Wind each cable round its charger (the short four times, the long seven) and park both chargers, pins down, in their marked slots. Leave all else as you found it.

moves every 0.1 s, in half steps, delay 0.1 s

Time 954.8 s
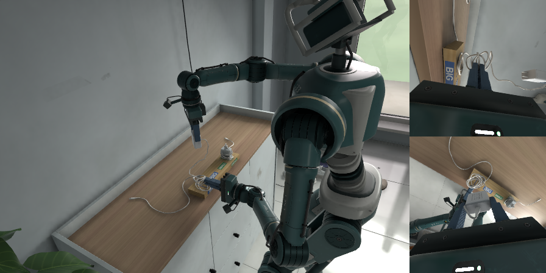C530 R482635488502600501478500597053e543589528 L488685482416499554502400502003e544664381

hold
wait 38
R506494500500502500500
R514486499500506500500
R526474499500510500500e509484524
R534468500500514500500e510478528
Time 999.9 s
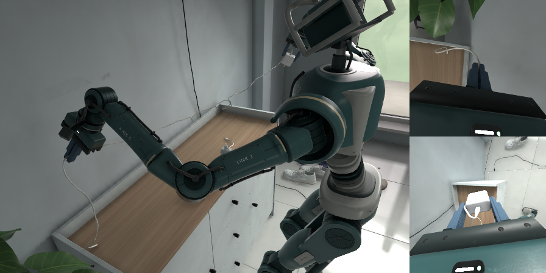C530 R600607621469588537586543471053e667604569 L398608418438579503434446553003e486605383

hold
hold
hold
hold
hold
hold
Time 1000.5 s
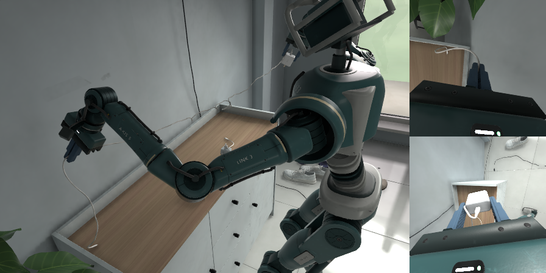C530 R600607621469588537586543471053e667604569 L398608418438579503434446553003e486605383

hold
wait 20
R502500502
R506500506
R508500508
R508500508
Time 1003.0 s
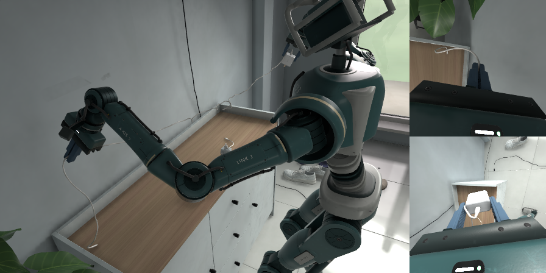C530 R600607622469588537586543471053e667604569 L398608418438579503434446553003e486605383

R508500508
R508498508
R508498508
R508500508
R508502508
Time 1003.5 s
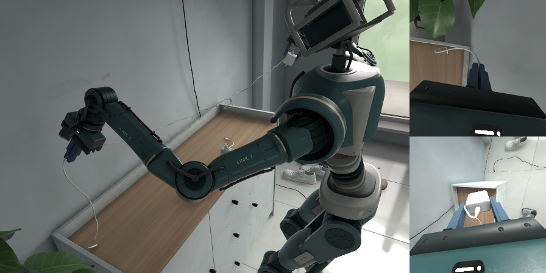C530 R602607624469588537586543471053e667604569 L398608418438579503434446553003e486605383

R508500508
R508500508
R508500508
R508500508
R510500507
